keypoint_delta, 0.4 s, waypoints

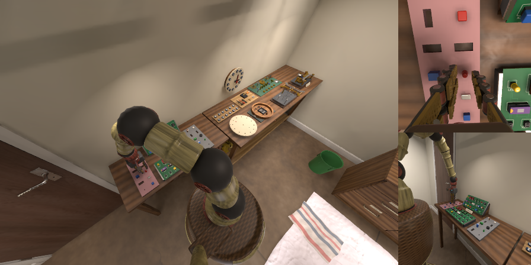R -382 895 344, 0 100 1, 78 0 62, 25. Base. Camera 958, 0 81 59, 100 -1 0

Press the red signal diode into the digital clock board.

R501504500499499500499500500 B500500500
